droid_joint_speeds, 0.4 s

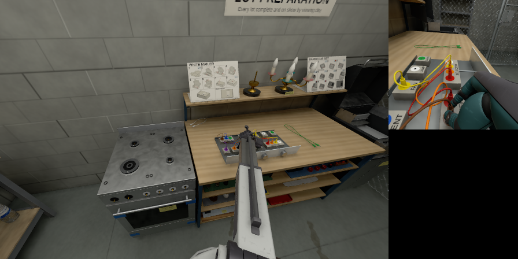R joints 31 81 217 -43 -52 112, 710 -500 66, 50 -22 -84, -39 -92 1, 0, tips 16 41 121, 16 61 122, 7 32 70, -8 29 64, -17 31 56. Torso joints 692. Base. Camera 38 150 826, 77 -18 -61, -23 -97 0

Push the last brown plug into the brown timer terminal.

[0.00, -0.03, 0.002, -0.02, 0.02, 0.03, 1.00, 0.000, 0.000, 0.000, 0.000, 0.000, 0.000, 0.000, 0.000, 0.000, 0.000, 0.000, 0.000, 0.000, 0.000, 0.000, 0.000, 0.000, 0.000, 0.000]
